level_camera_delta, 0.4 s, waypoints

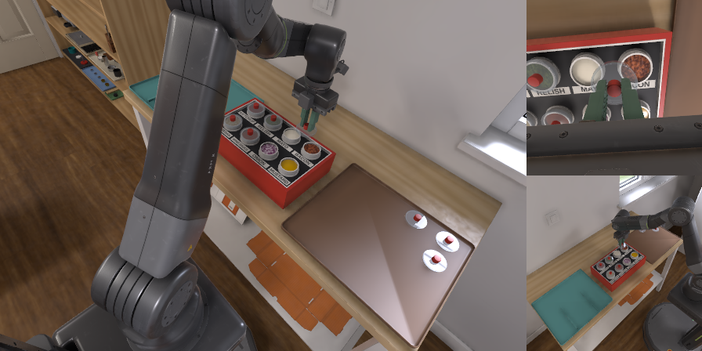R 162 524 628, 0 100 0, 69 0 -72, 16. Base. Camera 689, 5 77 64, 100 -7 0

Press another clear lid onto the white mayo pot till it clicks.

R467521532501500501492 B500500500
